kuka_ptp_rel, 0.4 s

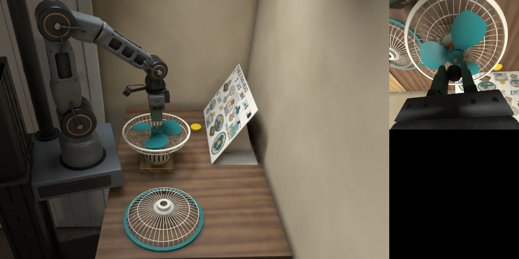R joints -7 -9 137 -1 51 -165, 333 30 232, 1 -1 -100, 14 99 0, 29. Torso joints 543. Base. Camera 96 -1012 901, 29 77 -56, 95 -32 5

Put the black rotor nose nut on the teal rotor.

PTP_REL {A1 -0.36, A2 0.73, A3 0.98, A4 0.23, A5 -1.68, A6 -0.46}
GRIP(22.1)
